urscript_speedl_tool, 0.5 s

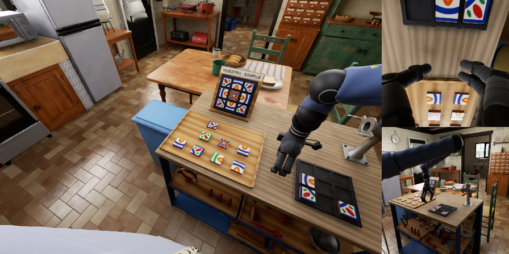R 367 579 363, 0 100 -3, -46 -3 -89, 61, tips 0 -43 169, 15 41 171, -15 41 171. Base. Camera 646, 0 71 70, 100 1 0

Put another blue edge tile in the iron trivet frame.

speedl(in_tool([-0.235, -0.054, 0.012, 0.00, -0.01, -0.02]), a=5)
rq_move(151)
set_thumb([0.000, 0.000, 0.000])
set_index([0.000, 0.000, 0.000])
set_middle([0.000, 0.000, 0.000])
set_base([0.000, 0.000, 0.000])
